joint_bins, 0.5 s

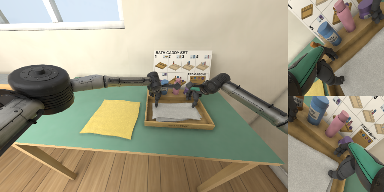R joints 72 46 -55 89 50 -68 32, 657 -234 43, 0 0 -100, 100 7 0, 55, tips 15 11 124, 24 82 125, 6 81 125, -10 40 66, -22 39 58. L joints 108 13 -107 74 65 -57 67, 654 -26 40, 0 0 -100, -99 10 0, 60, tips 15 -6 123, 24 -82 126, 7 -82 125, -10 -41 64, -21 -39 58. Torso joints 175. Base. Head 5 25. Camera 187 8 432, 79 8 -60, 9 -100 -2

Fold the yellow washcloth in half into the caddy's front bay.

136 108 123 150 112 98 162 148 128 128 128 128 128 128 128 128 128 128 128 128 128 128 129 144 178 124 179 128 127 126 147 128 124 129 128 128 128 128 128 128 128 129 129 128 128 129 128 128 128 128 128 128
